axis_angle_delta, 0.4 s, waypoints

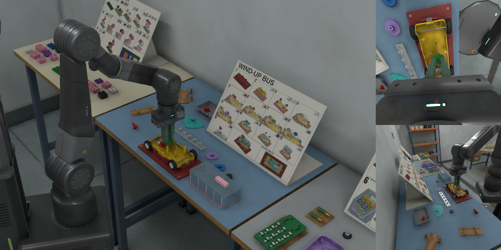R 408 144 890, 0 0 -100, -93 -37 0, 12. Base. Camera 130 -1336 1980, 19 80 -57, 97 -23 0

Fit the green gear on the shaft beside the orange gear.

position: 0.0 0.0 -0.9; rotation: -0.53 0.82 -0.20 0.1; gripper: 0.0
base: 0.0 0.0 0.0
